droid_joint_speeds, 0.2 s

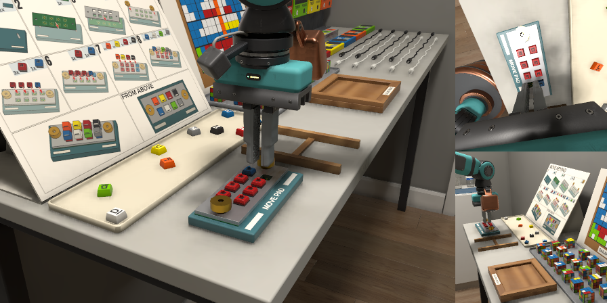R joints -52 2 108 0 70 117, 426 475 58, 0 0 -100, 90 43 0, 9. Camera 20 819 293, 74 -54 -40, -59 -81 -1

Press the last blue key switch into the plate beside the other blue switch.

[0.35, 0.00, -0.07, 0.00, 0.05, -0.03, 0.91]
